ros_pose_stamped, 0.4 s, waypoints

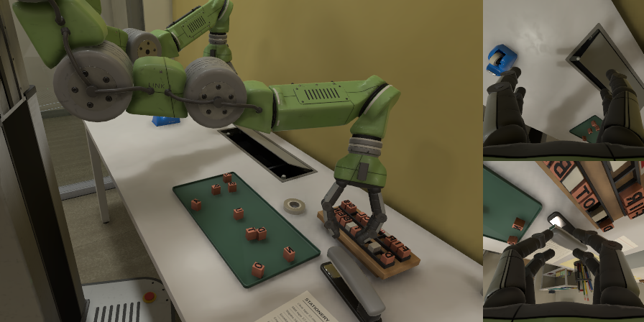R 561 -278 90, -21 -40 -89, 87 -49 1, 30, tips 18 -23 147, 18 23 147, -18 23 147, -18 -23 147. L 409 422 161, 0 0 -100, 86 -50 0, 126, tips 18 74 147, 18 -74 147, -18 -74 147, -18 74 147. Base. Camera 233 -716 504, 21 85 -48, 98 -21 6
right_pose: {position: {x: 0.5613, y: -0.2776, z: 0.0902}, orientation: {x: 0.840, y: 0.491, z: -0.197, w: 0.123}}
right_gripper: {position: 0.0295}
right_thumb: {thumb_x: 0.0182, thumb_y: -0.0229, thumb_z: 0.1465}
right_index: {index_x: 0.0184, index_y: 0.0226, index_z: 0.1472}
right_middle: {middle_x: -0.0184, middle_y: 0.0232, middle_z: 0.1467}
right_ring: {ring_x: -0.0184, ring_y: -0.0232, ring_z: 0.1466}
left_pose: {position: {x: 0.4095, y: 0.4216, z: 0.1614}, orientation: {x: -0.867, y: -0.499, z: 0.001, w: 0.000}}
left_gripper: {position: 0.1261}
left_thumb: {thumb_x: 0.0184, thumb_y: 0.0740, thumb_z: 0.1466}
left_index: {index_x: 0.0184, index_y: -0.0741, index_z: 0.1465}
left_middle: {middle_x: -0.0184, middle_y: -0.0741, middle_z: 0.1465}
left_ring: {ring_x: -0.0184, ring_y: 0.0741, ring_z: 0.1465}
base: {forward: 0.0000, left: 0.0000, turn_left: 0.000}

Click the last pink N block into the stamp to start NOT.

right_pose: {position: {x: 0.4667, y: -0.2538, z: 0.0715}, orientation: {x: 0.955, y: 0.223, z: -0.188, w: 0.045}}
right_gripper: {position: 0.0273}
right_thumb: {thumb_x: 0.0182, thumb_y: -0.0220, thumb_z: 0.1464}
right_index: {index_x: 0.0184, index_y: 0.0216, index_z: 0.1472}
right_middle: {middle_x: -0.0184, middle_y: 0.0218, middle_z: 0.1468}
right_ring: {ring_x: -0.0184, ring_y: -0.0218, ring_z: 0.1466}
left_pose: {position: {x: 0.4093, y: 0.4215, z: 0.1616}, orientation: {x: -0.867, y: -0.499, z: 0.001, w: 0.000}}
